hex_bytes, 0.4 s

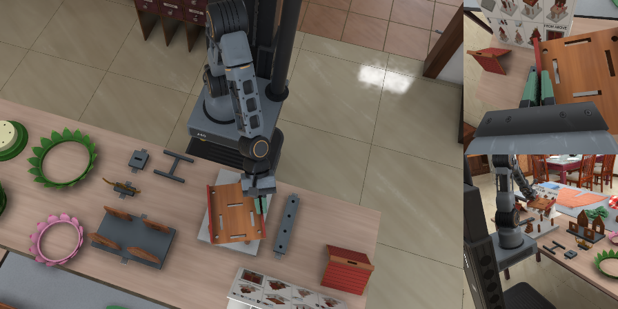R 86 1118 380, 13 70 -70, -99 9 -9, 7. Base. Camera 2065, 0 90 44, 100 0 0

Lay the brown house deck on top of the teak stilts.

5B68439B751C807A00FFC800800800
